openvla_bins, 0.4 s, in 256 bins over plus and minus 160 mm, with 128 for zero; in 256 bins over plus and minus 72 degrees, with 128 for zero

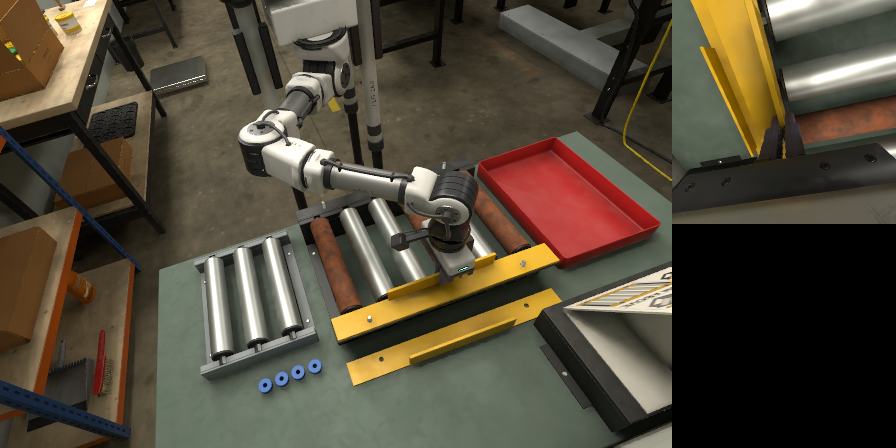R 212 102 730, 15 63 76, -29 -71 64, 6. Base. Camera 768, -15 -63 -76

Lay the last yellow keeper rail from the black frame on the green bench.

122 109 102 128 128 128 0 128 128 128
